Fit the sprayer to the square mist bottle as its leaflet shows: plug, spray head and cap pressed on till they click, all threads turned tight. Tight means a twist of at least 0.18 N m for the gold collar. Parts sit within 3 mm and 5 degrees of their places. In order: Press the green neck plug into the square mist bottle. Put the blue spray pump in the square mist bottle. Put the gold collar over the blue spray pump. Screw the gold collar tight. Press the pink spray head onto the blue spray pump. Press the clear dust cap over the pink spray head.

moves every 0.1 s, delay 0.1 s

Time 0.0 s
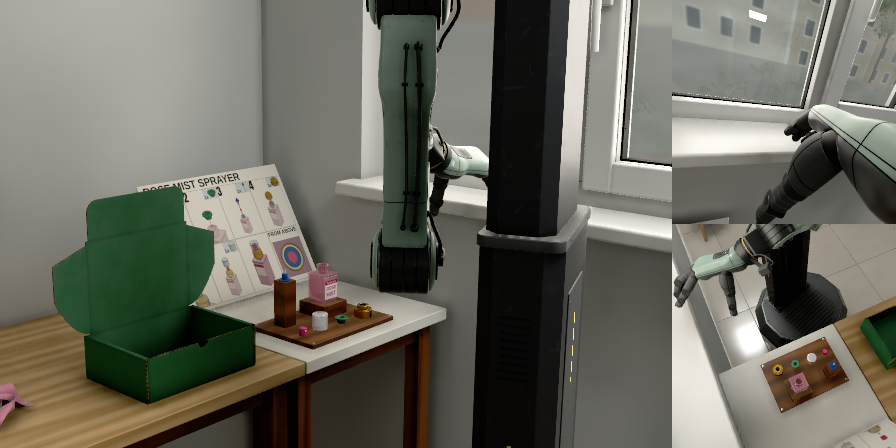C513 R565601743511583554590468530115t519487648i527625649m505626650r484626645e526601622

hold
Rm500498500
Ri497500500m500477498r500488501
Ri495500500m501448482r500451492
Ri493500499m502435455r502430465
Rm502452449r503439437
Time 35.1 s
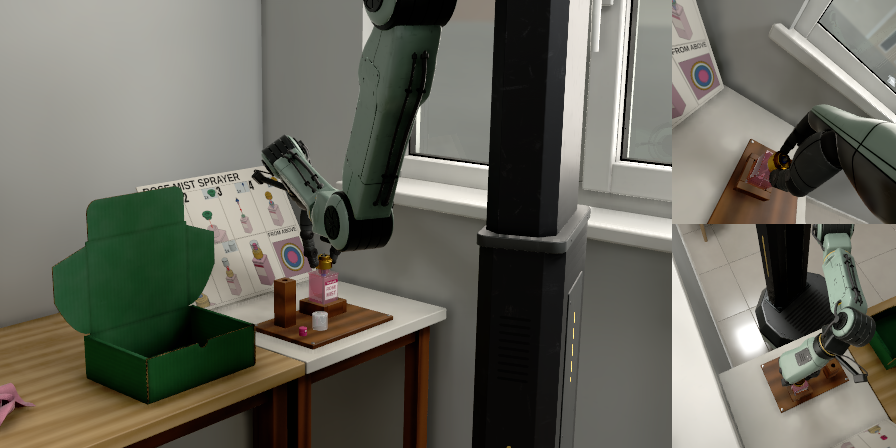C513 R494636757499600501581500558017t520531649i520581650m508554575r486552567e509593657

R499501500499539500500t500508498i501492498
R500501500499528500500t500503499i500497499
R500501501498515500500t500499500i500501500
R500501500499502500500
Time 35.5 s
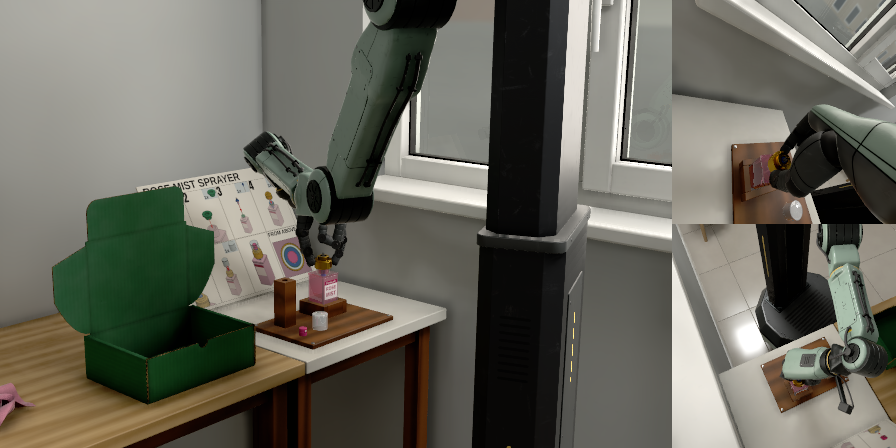C513 R494636758500600501599500513018t520531649i520581650m508554575r486552567e501585670

R500501500499492500500t501499500i500501500
R500501500500477500500i500501500
R500500501500464500500t500497500i499503500
R500500499500458500500t499496500i499505500m500499504r500499503
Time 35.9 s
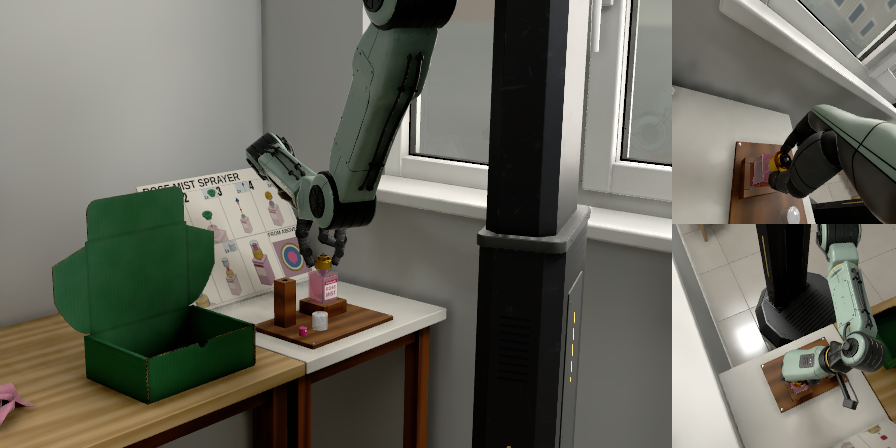C513 R494637758500600500594500535020t520529649i520583650m508554575r486552567e503587668

R500499499501459501500i499503500m500499507r500499506
R500499500501460501500i500501500m500500507r500499506
R500499500501462500500m500500507r500499507
R500500500501465500500t500501500m500500507r500499506
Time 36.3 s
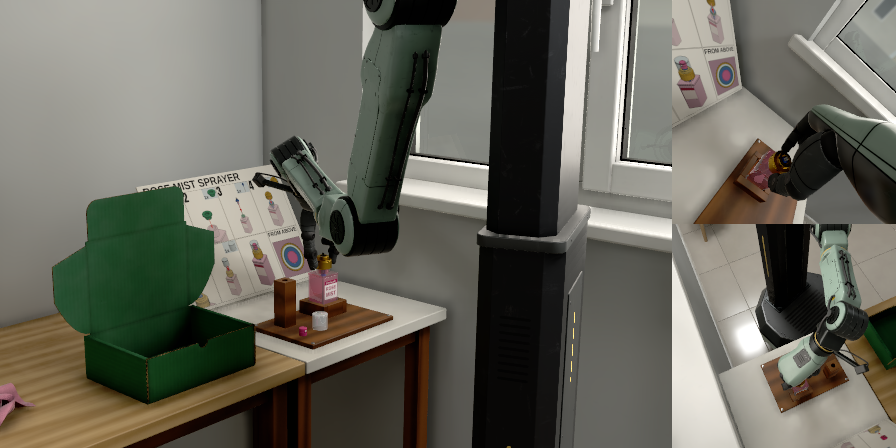C513 R494637758500600499556501583025t520525649i519587650m508553582r486550573e511595654

R500500500501466501500m500498505r500498505
R500499500501467501500m500500503
R500499500501468501500m500500502
R500500500501469501500r500500501
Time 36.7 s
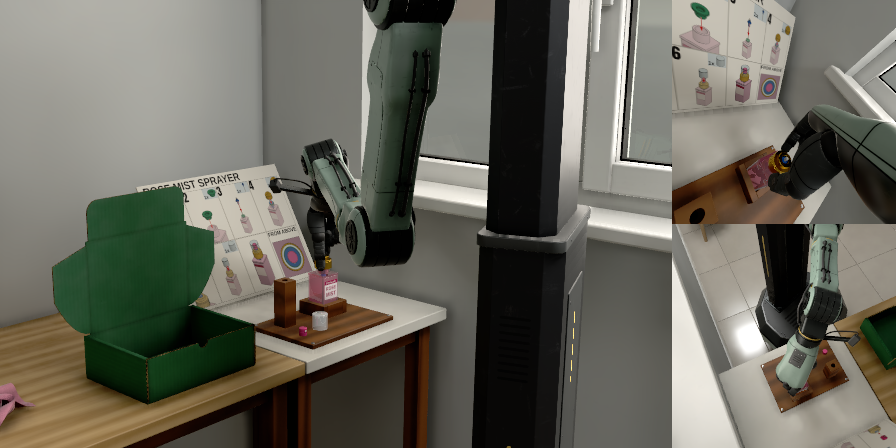C513 R493637758500600500509500600024t520526649i520587650m508552588r486548579e518597647

R500499501501469501500
R500499501501469501500
R500499501500470501500
R500500500500470501500
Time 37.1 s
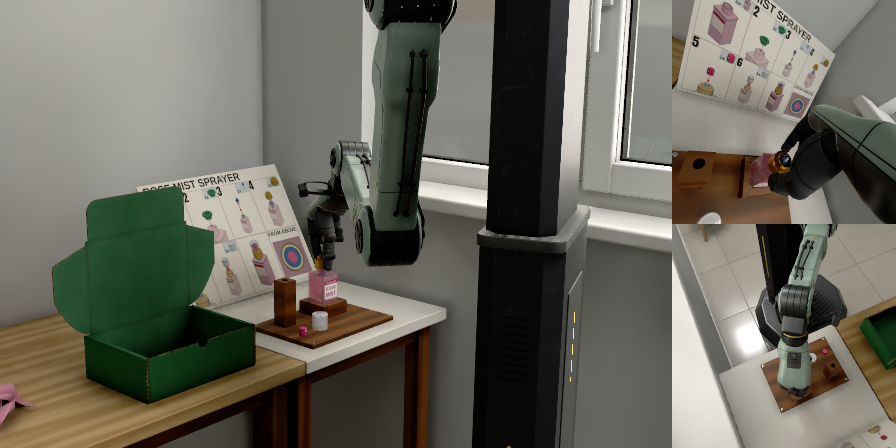C513 R493637758500600500463500593024t520526649i520587650m508552589r486548580e521597647

R500499500500468500500
R500499501500467500500
R500499501500466501500
R500500500499464501500
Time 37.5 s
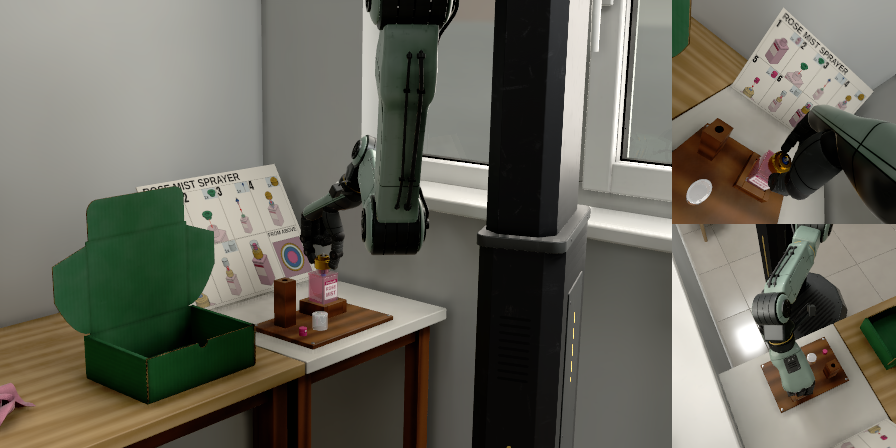C513 R493637758500600501424500565024t520526649i520587650m508552589r486548580e524595656

R500500500499461500500
R500499500500459500500
R500499500499458500500
R500499500499458500500
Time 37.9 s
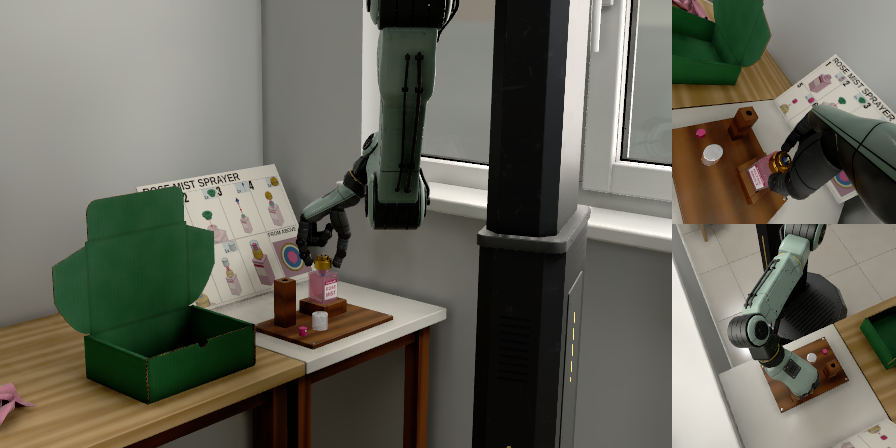C513 R493637758500600501401500511024t520526649i520587650m508552589r486548580e525588671

R500498501499464500500t500504500i501495500
R499498500499477500500t500506500i501494500
R499498499499489500500i501494500
R500499499500496500500t499500500i500494500
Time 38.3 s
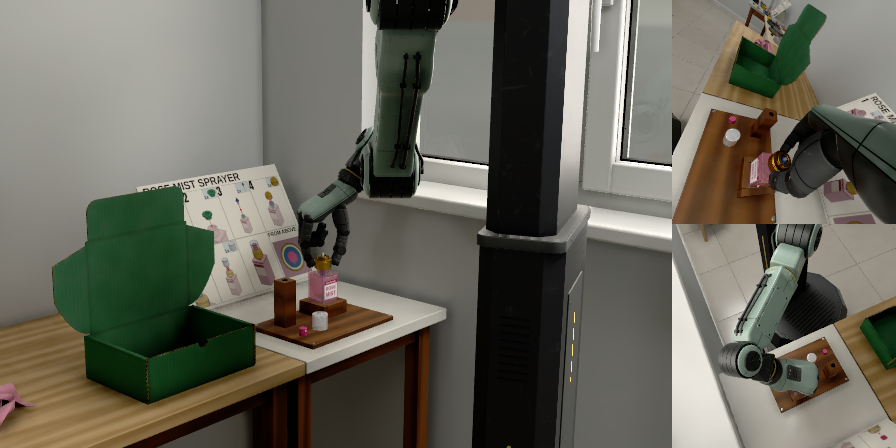C513 R493637758500600500406500466019t520530649i520582650m508552589r486548580e524577686

R500499500500499500500t500503499i500496499
R500500500t500507498i500493498m500500498r500500498
Rt501513497i501491497m500499496r500500496
Ri501490498
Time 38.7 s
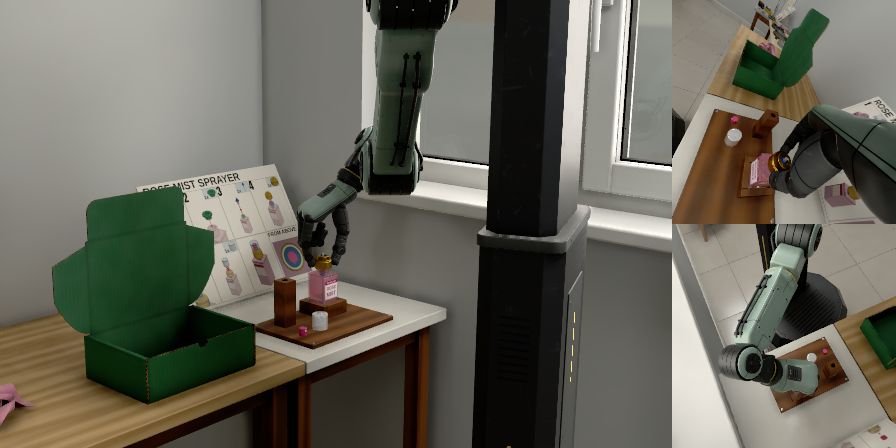C513 R493637758499600500406500465017t519530649i520581650m508552589r486548579e523576688

R501499500500503500500m500500496r500500496
R501499500500508500500m500500496r500500497
R500500500500521500500m500500496r500500497
R500500500500535500500m500500496r500501497
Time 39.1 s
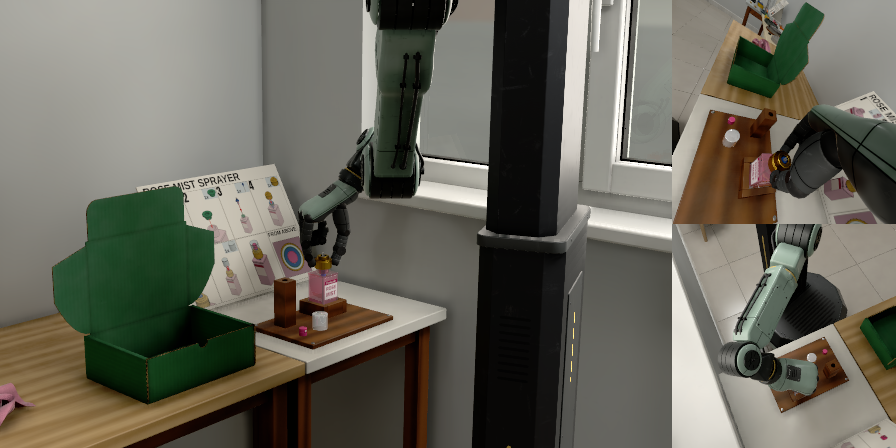C513 R493637758500600500403500474016t519531648i520581650m509552583r486549574e524577686

R500500499500541500500
R500500499500541500500m500500496r500501497
R500500500501541500500
R500500500501539500500m500501497r500501497
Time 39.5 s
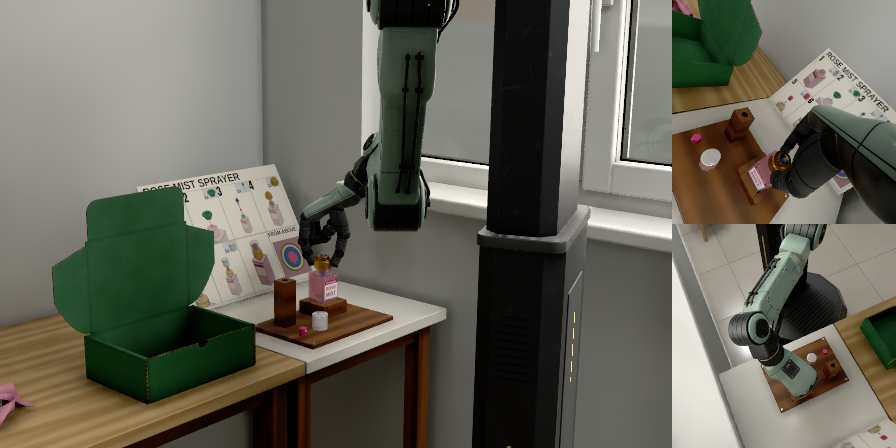C513 R494637758500600499406500534016t519531648i520581650m509552579r486550571e525588670

R500500499501537500500
R500500499501535500500
R500500500501533500500t503511498m500502499r500501499
R500500500500532499500
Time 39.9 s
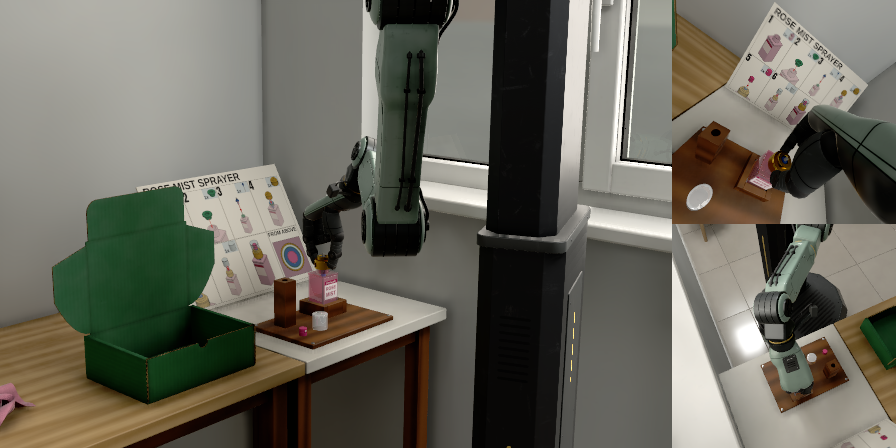C513 R494637758499600500438499578017t519531648i520581650m509553577r486551568e523595654

R500500500500531499500
R500500500501531500500
R499500500501531500500
R499500500500531499500
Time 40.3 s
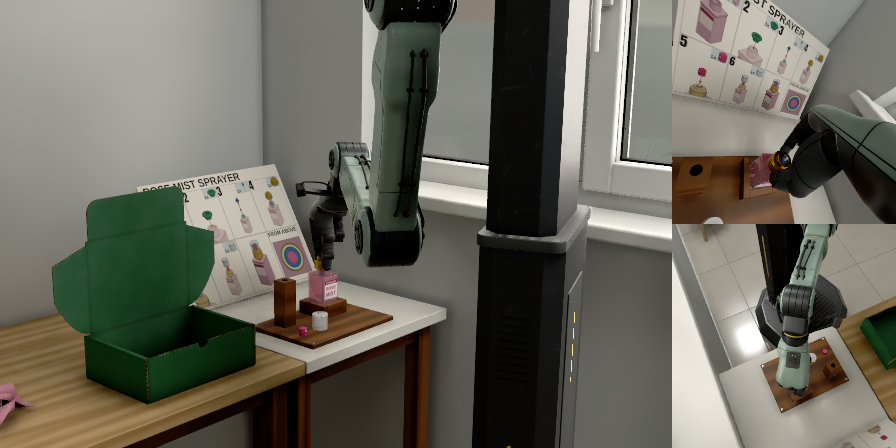C513 R494637758499600500480499598017t520531649i520581650m509554576r486551568e521598647

R500500500500530499500
R500500500500531499500
R499500500499532499500
R499500500499533499500
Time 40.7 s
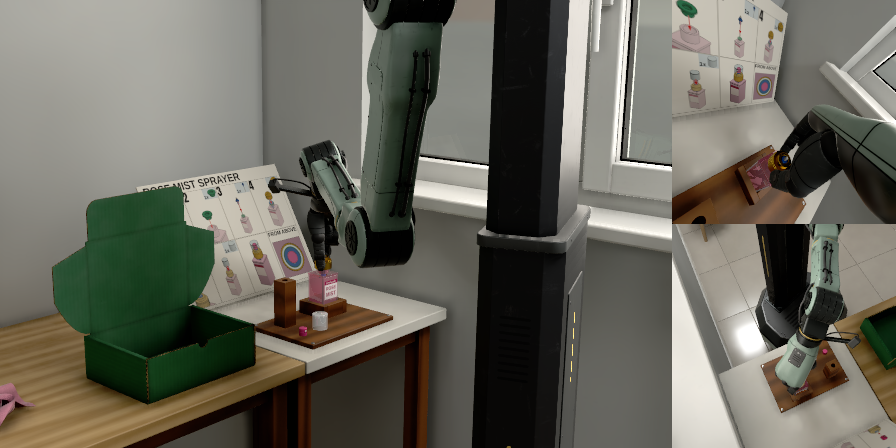C513 R494637758499600501527500596017t520531649i520581650m509554576r486551568e517598646

R500500500500534499500
R500500500500536499500
R499500500499538500500
R499500500499539500500
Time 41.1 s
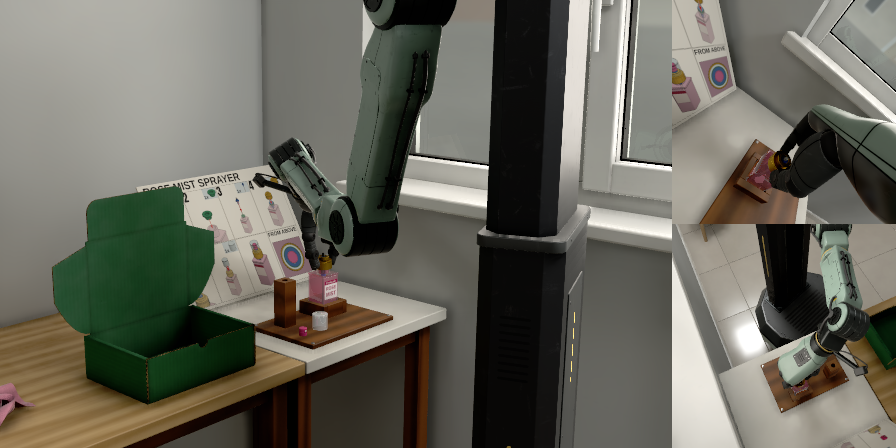C513 R494637758499600501572500569017t520531649i520581650m509554576r486551568e511595654

R499500501498540499500
R499500500498539499500t501508498i501492498
R500499500499528499500t500503500i500497500
R500499500499515500500t500499500i500501500
